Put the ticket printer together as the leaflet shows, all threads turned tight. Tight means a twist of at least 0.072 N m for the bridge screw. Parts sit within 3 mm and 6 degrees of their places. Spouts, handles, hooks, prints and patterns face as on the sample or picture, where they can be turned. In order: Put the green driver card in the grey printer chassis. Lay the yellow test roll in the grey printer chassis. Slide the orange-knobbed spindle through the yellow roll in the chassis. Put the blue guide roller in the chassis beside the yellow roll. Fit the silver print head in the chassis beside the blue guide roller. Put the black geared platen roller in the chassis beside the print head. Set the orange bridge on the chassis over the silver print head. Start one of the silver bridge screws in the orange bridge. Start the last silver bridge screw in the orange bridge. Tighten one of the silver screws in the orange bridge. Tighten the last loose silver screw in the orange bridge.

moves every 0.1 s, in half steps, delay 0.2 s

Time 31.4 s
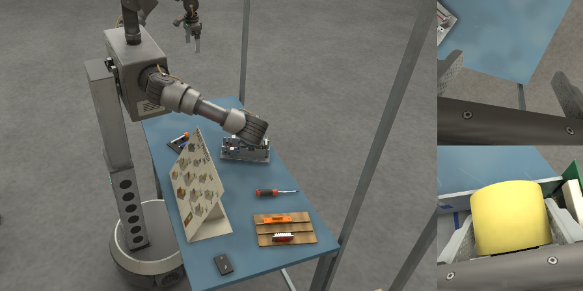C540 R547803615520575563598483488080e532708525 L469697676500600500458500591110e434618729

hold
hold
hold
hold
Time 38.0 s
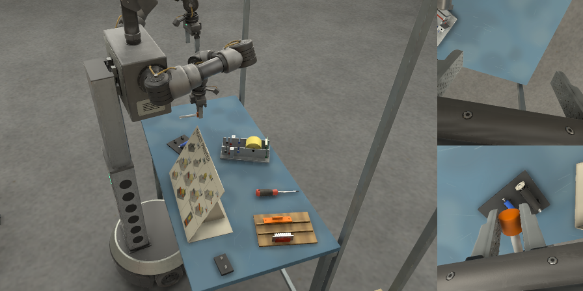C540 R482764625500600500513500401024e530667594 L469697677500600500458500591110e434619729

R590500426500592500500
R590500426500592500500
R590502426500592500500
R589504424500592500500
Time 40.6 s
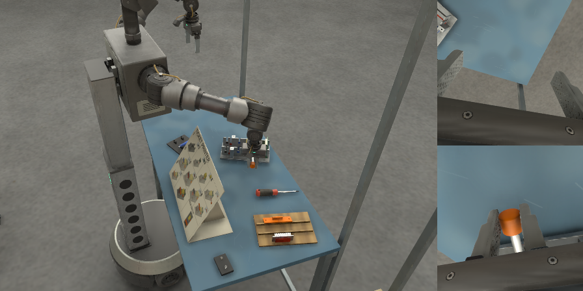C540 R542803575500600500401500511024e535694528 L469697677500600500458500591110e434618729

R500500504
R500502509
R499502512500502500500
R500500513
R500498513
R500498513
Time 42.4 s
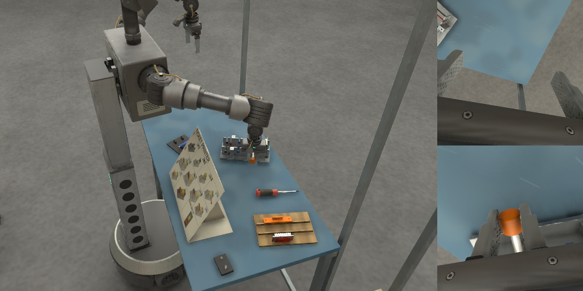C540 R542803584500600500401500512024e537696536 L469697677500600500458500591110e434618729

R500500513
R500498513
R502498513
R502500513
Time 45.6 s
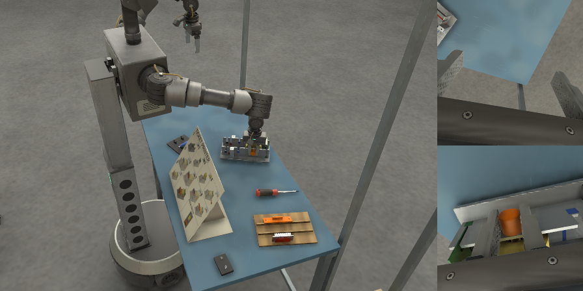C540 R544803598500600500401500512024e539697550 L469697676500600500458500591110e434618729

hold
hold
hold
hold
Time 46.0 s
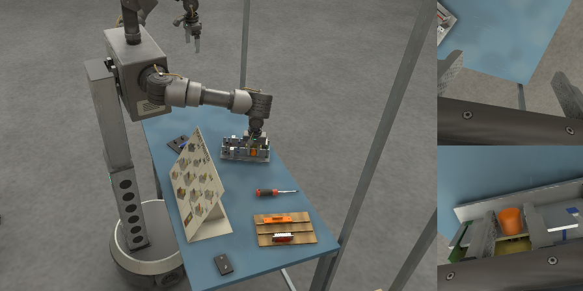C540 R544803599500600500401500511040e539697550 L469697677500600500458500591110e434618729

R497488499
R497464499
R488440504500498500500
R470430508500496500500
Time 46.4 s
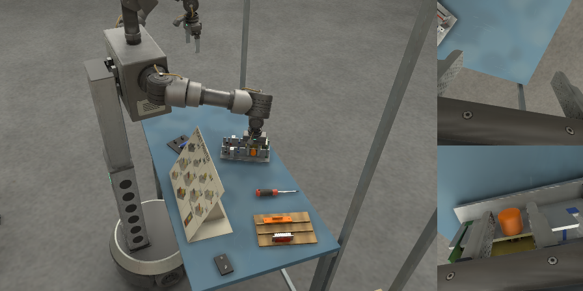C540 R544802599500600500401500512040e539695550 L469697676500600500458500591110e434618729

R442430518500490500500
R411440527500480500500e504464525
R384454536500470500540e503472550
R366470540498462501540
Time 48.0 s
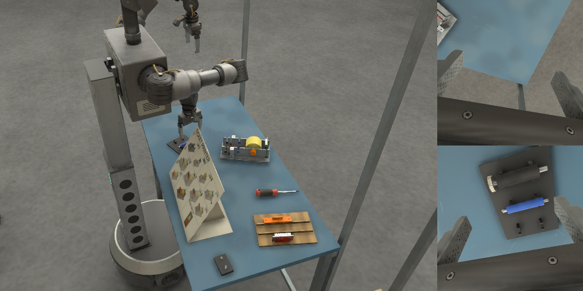C540 R461792624500600500425500434104e514699618 L469697677500600500458500591110e434618729

hold
hold
hold
hold
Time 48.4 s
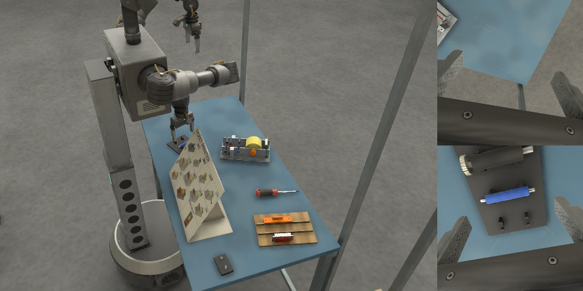C540 R456795626501600500426500433104e511702621 L469697677500600500458500591110e434618729

hold
hold
R501500497
hold
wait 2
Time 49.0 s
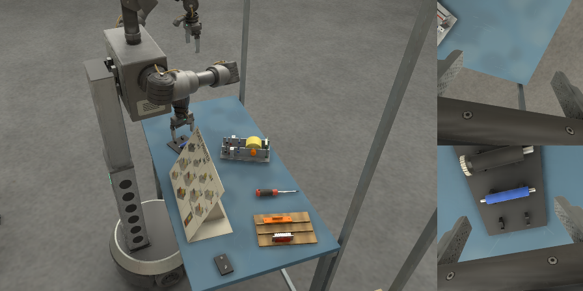C540 R456795625500600500426500433104e511702621 L469697677500600500458500591110e434618729

R504524500
R506548499
R508560498501500502500
R506554499
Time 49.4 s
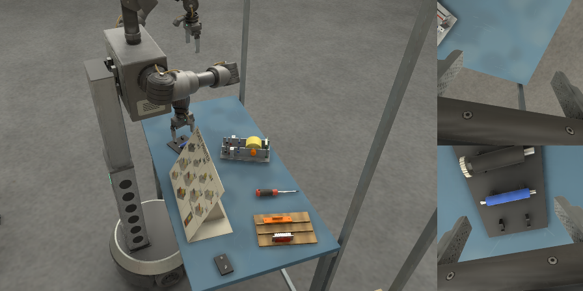C540 R456799625500600499426500433104e511706619 L469697677500600500458500591110e434618729

R504546500e504550471
R500538500e501554470
R498524501e500540478
R500510500
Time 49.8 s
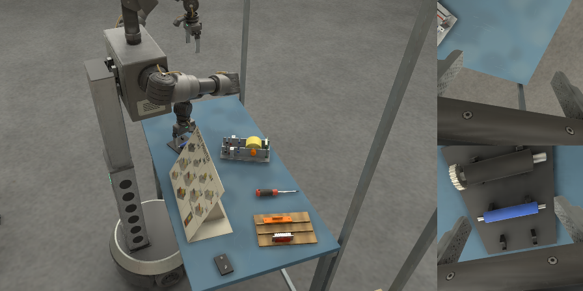C540 R457809625500600500426500433104e512715614 L469697677500600500458500591110e434618729

hold
hold
R500500500500500500469
hold
hold
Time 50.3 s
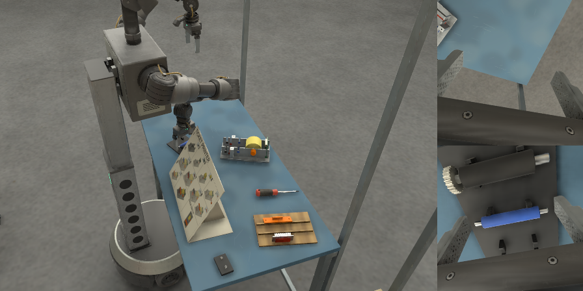C540 R457810625500600500426500433104e512718612 L469697677500600500458500591110e434618729

hold
hold
hold
hold
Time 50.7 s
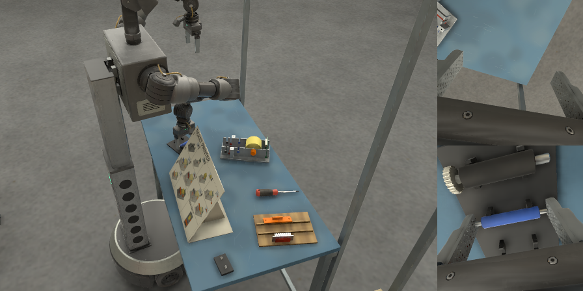C540 R457810625500600500426500433085e512718612 L469697677500600500458500591110e434618729

hold
R500476500
R504452500
R519434497500498500500
R541432493500492500500
R572434487500484500500
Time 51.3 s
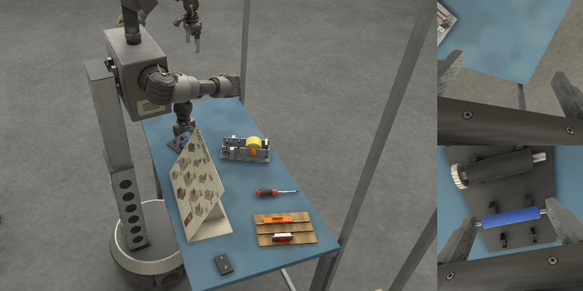C540 R458803625500600500426500433085e514712614 L469697677500600500458500591110e434618729

R599440484500474500500
R620454480500466500500
R626466479500458500500
R631474479502454499500e561444385
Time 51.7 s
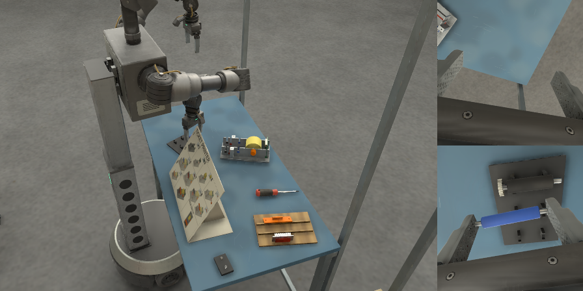C540 R475791622500600500437500422085e527698601 L469697677500600500458500591110e434618729

R631480481501452497500
R635488479499454498500
R635496479499456498500
R631510479500460500500
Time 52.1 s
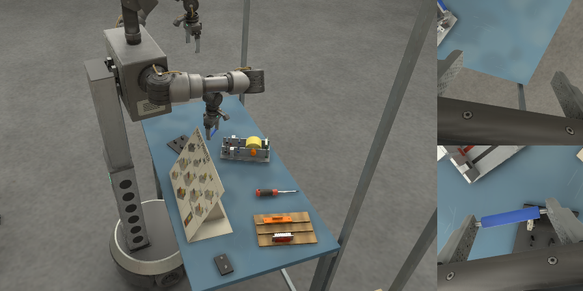C540 R500787618500600500464500407085e537689580 L469697677500600500458500591110e434618729

R623526481502464499500
R593536485502474499500e505506462
R563538491e502512481
R530526496499494498500e500512496
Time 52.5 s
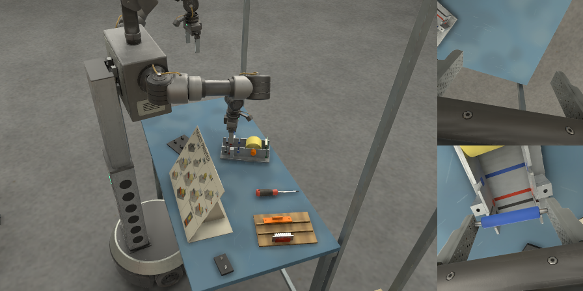C540 R523791615500600500486500401085e539688566 L469697676500600500458500591110e434618729

hold
R500500500
hold
hold
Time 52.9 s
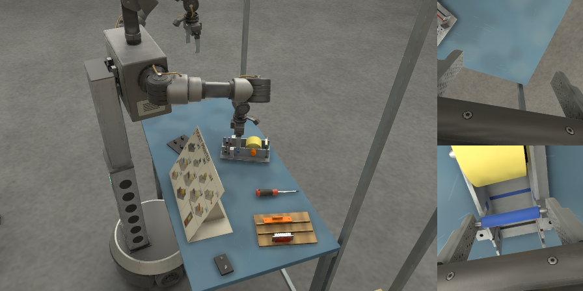C540 R527795614500600500488500401085e539690566 L469697677500600500458500591110e434618729

R500502500
R501506502
R501510502
R500512500
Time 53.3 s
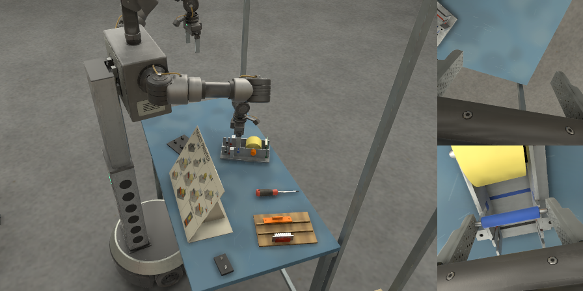C540 R527795614500600500488500401085e539690566 L469697676500600500458500591110e434618729

R500514500
R500514500
R500514500
R500512500
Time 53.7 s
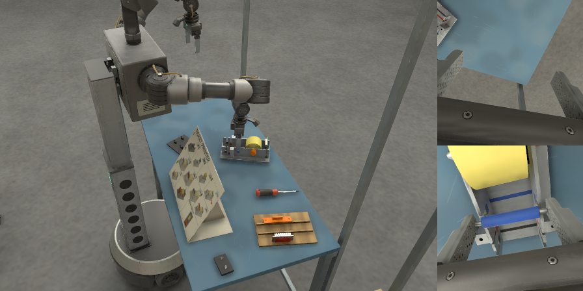C540 R527798614500600500488500401085e539692567 L469697677500600500458500591110e434618729

R500512500
R500512500
R500512500
R500512500
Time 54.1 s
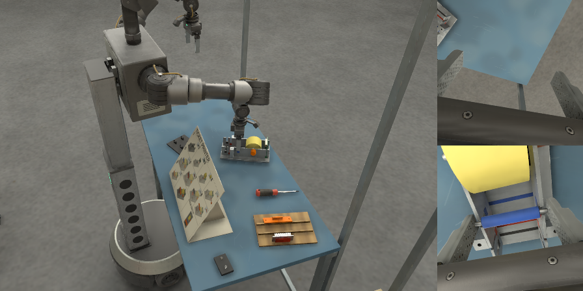C540 R527800614501600500488500401085e539694567 L469697677500600500458500591110e434618729

R500512500
R500512500
R500512500
R500512500
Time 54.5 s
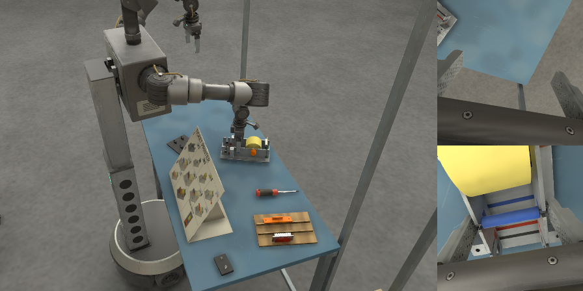C540 R527802614500600500488500401085e538696567 L469697677500600500458500591110e434618729

R500510500
R500500500
hold
hold
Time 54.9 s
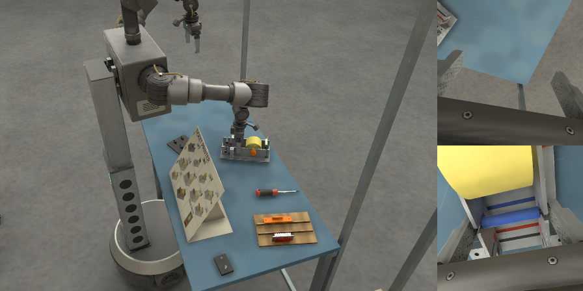C540 R527804614501600500488500401085e538697567 L469697677500600500458500591110e434618729

hold
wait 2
R500500500500500500511
hold
hold
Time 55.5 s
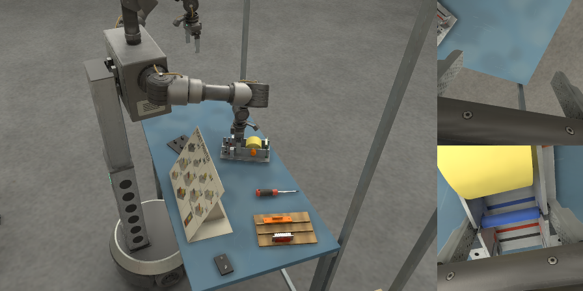C540 R527804614501600500488500401085e538697567 L469697677500600500458500591110e434618729

hold
hold
R499484498
R501462497
R504442487
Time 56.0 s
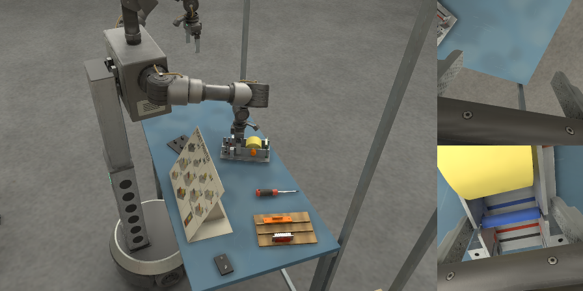C540 R527804614500600500488500401096e538696567 L469697677500600500458500591110e434618729

R509436469
R519440435500498500500
R528446403500498500460
R535456377500496500460e499454373
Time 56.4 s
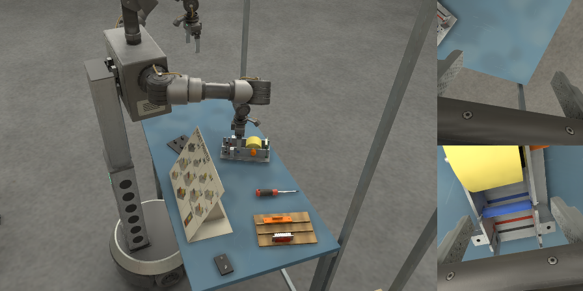C540 R528793611501600500488500401096e540688559 L469697677500600500458500591110e434618729

R539466369500496500460e488462368
R539478367501494502460e477474364
R539484367499494503460e466498360
R539488367498494501472
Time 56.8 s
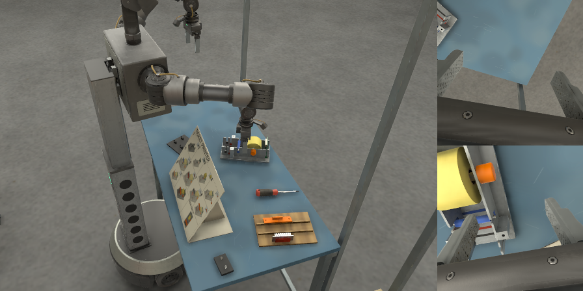C540 R535785588501600500491501400069e538681534 L469697676500600500458500591110e434619729

R540492366499494498500
R540494366499494498500
R540496366500494500500
R539498364500494500500e438510403
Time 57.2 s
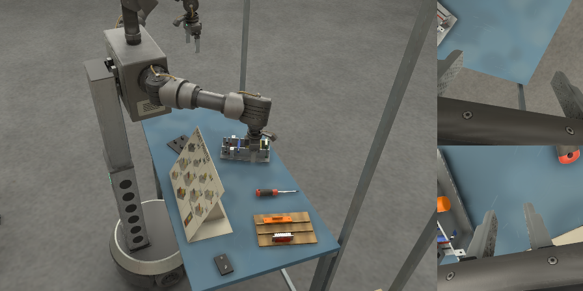C540 R543783562501600501495501400034e528681509 L469697677500600500458500591110e434619729

R540498366500494500500
R540498366500494500500
R540498366500494500500
R540500366497494499500
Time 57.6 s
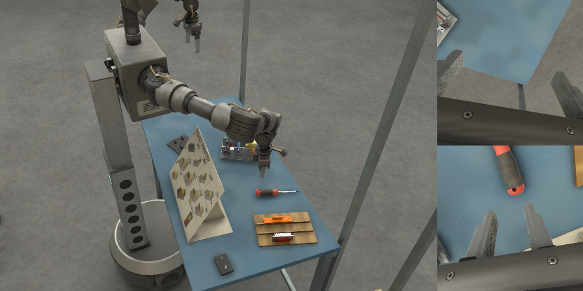C540 R550783536500600501499501400034e517682493 L469697676500600500458500591110e433619729

R540504366497494499500
R541508368499494498500
R539516369500494500500
R538524369
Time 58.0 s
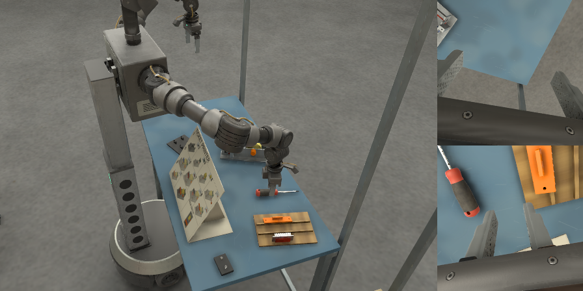C540 R558783511500600501503501400034e510684486 L469697676500600500458500591110e433619729

R538532374
R533534392499498498500
R525532420
R516522452497498499500
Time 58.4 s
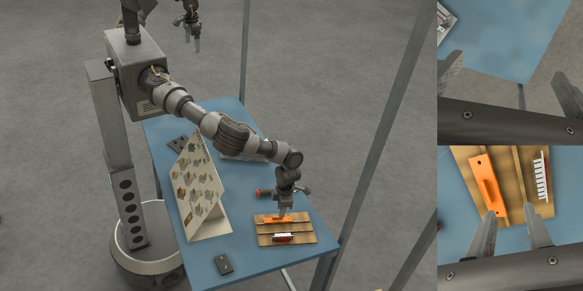C540 R564788486499600501505501400034e512687488 L469697676500600500458500591110e433619729

R508512480497498499500
hold
hold
hold
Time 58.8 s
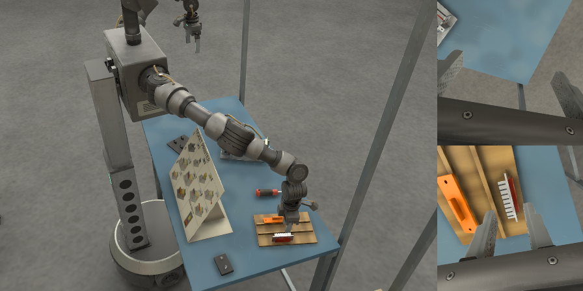C540 R567792477500600500507500400034e515690491 L469697676500600500458500591110e434619729

hold
hold
hold
R498500501
hold
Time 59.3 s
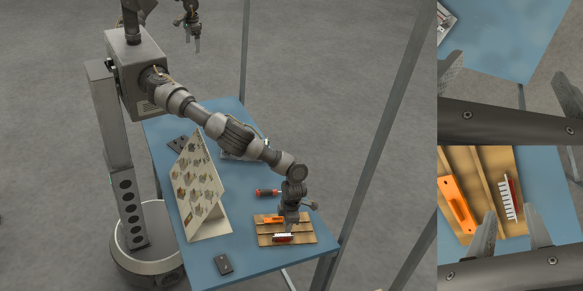C540 R567792477500600500507500400034e515690491 L469697676500600500458500591110e434619729

R498500501
hold
hold
R497522504511500499500 Le505494502
R494544505520500499500
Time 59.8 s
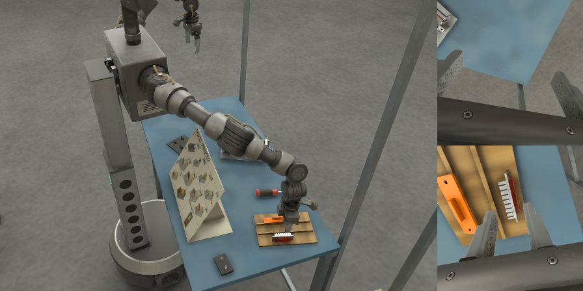C540 R567792477500600500507500400034e514690491 L469697676500600500458500591110e434619729

R491558504522500500500
R494560505520500499500
R498552505
R498544505
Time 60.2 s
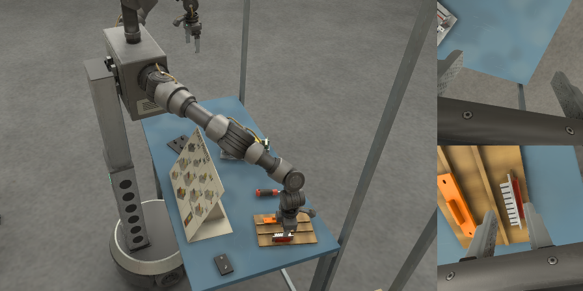C540 R566801478500599513506513401034e516697494 L469697676500600500458500591110e434618729

R499526503502500499500
hold
hold
hold
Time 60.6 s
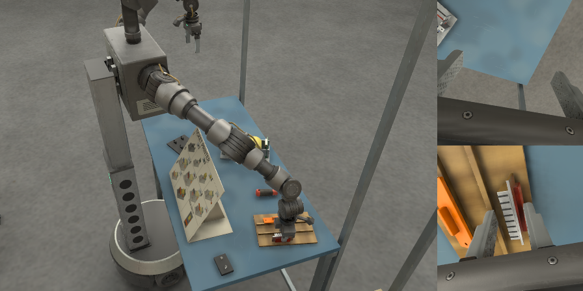C540 R566807479501599516506515401034e516703496 L469697677500600500458500591110e434618729

R500498500499500498473
hold
hold
R498500501
hold
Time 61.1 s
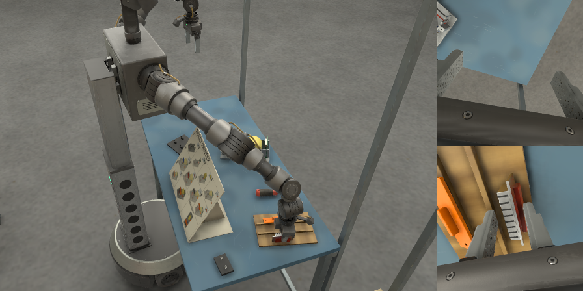C540 R566807479502599515507515401026e516702495 L469697676500600500458500591110e434618729

hold
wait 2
R501476502
R499454507501502502500
R488444530499508503500
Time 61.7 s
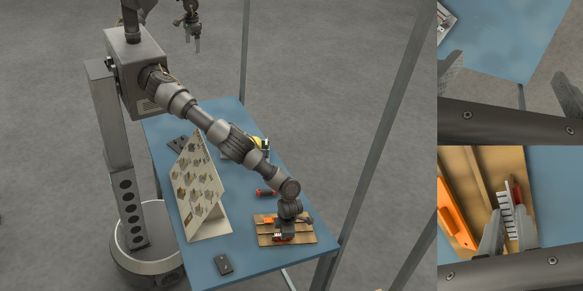C540 R566807479502599515507515401016e516701495 L469697676500600500458500591110e434618729

R477452561499514503500
R465462596497522504500
R458470617498530505500
R455478630498538505500
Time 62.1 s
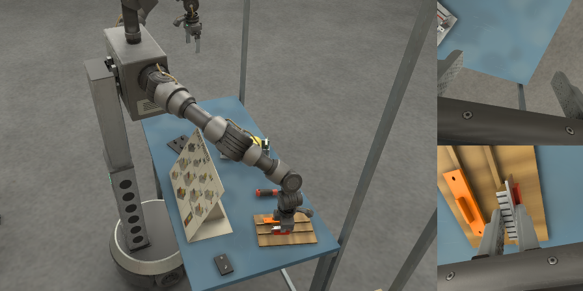C540 R563798486501599514500514401016e510691487 L469697676500600500458500591110e434618729

R453484631499544507500
R453486633497548508500e507492505
R452486631497552508500e520494517
R453486631496556506500
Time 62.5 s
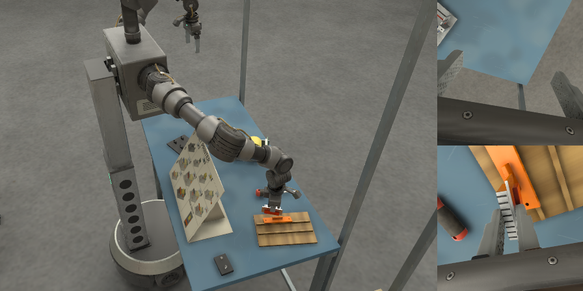C540 R555794510501599512474512404016e507689484 L469697676500600500458500591110e434618729

R453486629496558506500
R453488629496558506500
R453488629496558506500
R453488631496560506500e560514575
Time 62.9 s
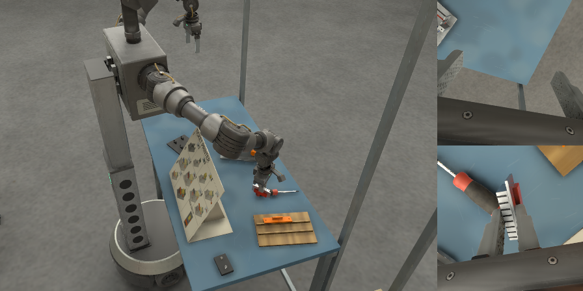C540 R546791535501600509442508419016e514690490 L469697676500600500458500591110e434618729

R454486628496560506500e563510585
R454486628496558506500e564508598
R453488629496558504500
R455488630495558503500
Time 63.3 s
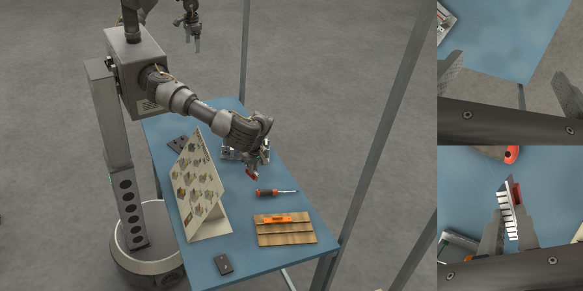C540 R538789559501600506415504447016e525692505 L469697676500600500458500591110e434618729

R453490631495556503500
R453494631496552504500e546500647
R453498631496548502500e537494654
R454502628496542502500e525486657
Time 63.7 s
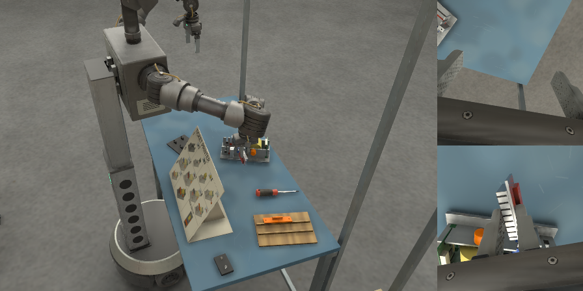C540 R529787584500600503402501481016e536695531 L469697676500600500458500591110e434618729

R455508621498534501500e511496647
R462510599498524501500e502498620
R471510572500514500500
R486506538
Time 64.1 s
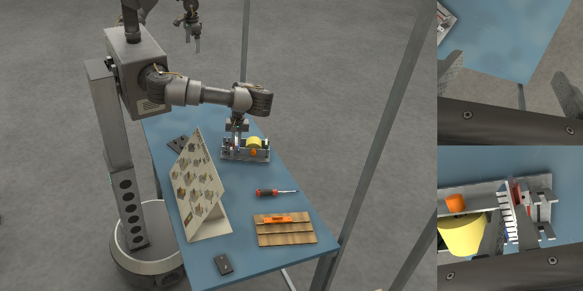C540 R521788608500600500400500507016e539693559 L469697677500600500458500591110e434618729

R496502513
R500500500
hold
hold
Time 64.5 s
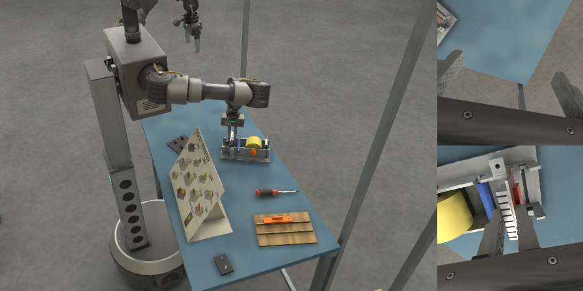C540 R518789615500600500401500511016e539694565 L469697677500600500458500591110e434618729

R498502501
R497506499
R498510496
R498512496499502498500
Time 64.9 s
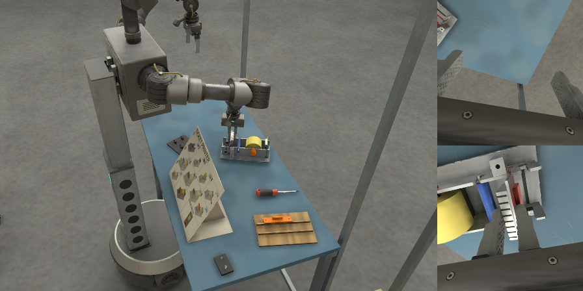C540 R518790615500600500401500511016e539695565 L469697677500600500458500591110e434618729

R499512498
R500512500
R500512500
R500498500
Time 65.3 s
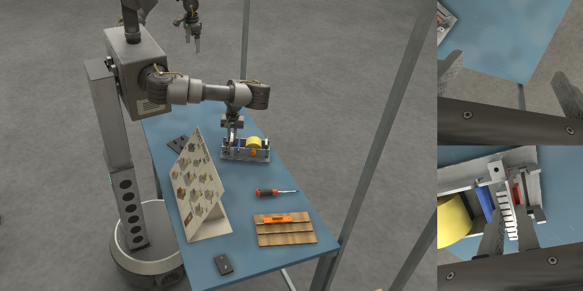C540 R518792615500600500401500512016e538696565 L469697676500600500458500591110e434618729

R500498500
hold
hold
hold
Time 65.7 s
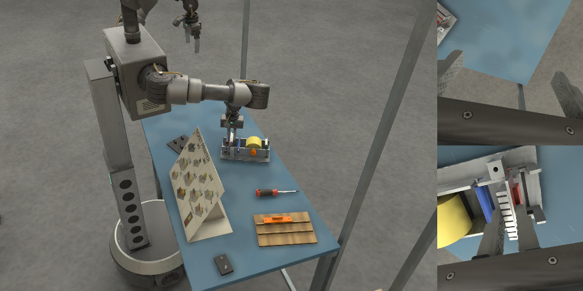C540 R518792615500600500401500512016e538696565 L469697677500600500458500591110e434618729

hold
R498500501
R500504500
R500508500
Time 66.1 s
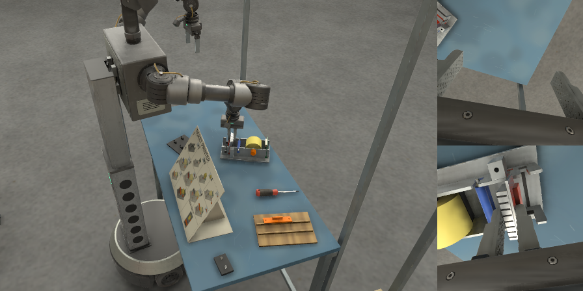C540 R518792615500600500401500512016e538696565 L469697677500600500458500591110e434618729

R500510500
R500500500500500500500
hold
hold
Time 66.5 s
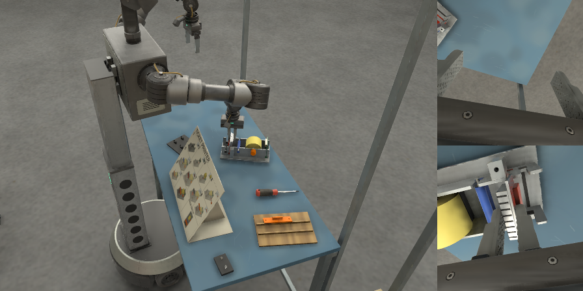C540 R518792615500600499401500512016e538696566 L469697676500600500458500591110e434618729

hold
hold
hold
R500496500502498495500
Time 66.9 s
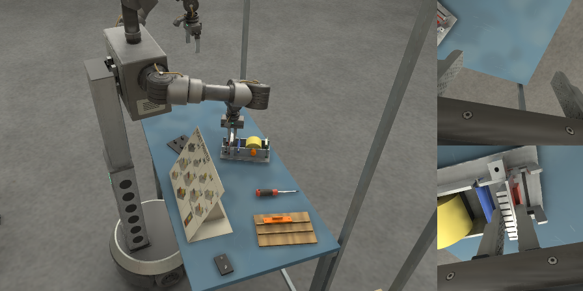C540 R518792615500600499401500512016e538696565 L469697677500600500458500591110e434618729

R500492500501498488500
R500490500499500485500
R498488501498500483500e498482532
R500490500496500484500e500472536
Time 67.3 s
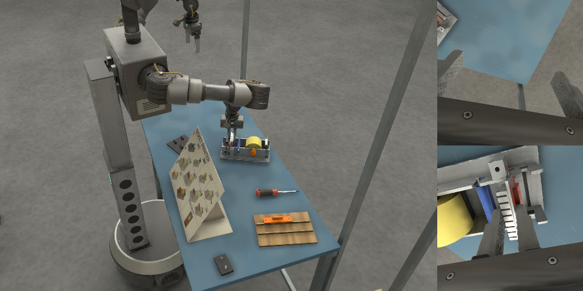C540 R518791615505600500401505511016e538696567 L469697677500600500458500591110e434618729

R500490500497498486500e499472534
Re499482521
R500496500500500496500
hold
